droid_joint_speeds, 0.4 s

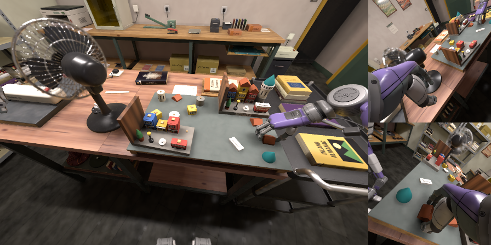R joints 110 79 -108 95 127 -58 -77, 415 -337 62, 0 2 -100, 24 97 2, 50, tips 15 14 124, 24 79 125, 6 79 125, -10 40 66. L joints 117 106 -70 112 112 -80 -20, 331 431 283, 0 0 -100, -87 49 0, 29, tips 15 -24 124, 24 -68 125, 6 -70 125, -10 -40 66. Torso joints 479. Base. Head 0 49. Camera 140 0 466, 66 0 -75, 0 -100 0

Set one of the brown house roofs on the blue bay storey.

[-0.01, -0.01, 0.00, -0.01, 0.01, 0.00, -0.01, 0.63, 0.000, 0.009, 0.000, 0.000, -0.014, 0.000, 0.000, -0.015, 0.000, 0.000, 0.000, 0.000, 0.00, 0.00, 0.00, 0.00, 0.00, 0.00, 0.00, 0.69, 0.000, 0.000, 0.000, 0.000, 0.000, 0.000, 0.000, 0.000, 0.000, 0.000, 0.000, 0.000, 0.000, 0.000, 0.000, 0.000, 0.00, 0.00]
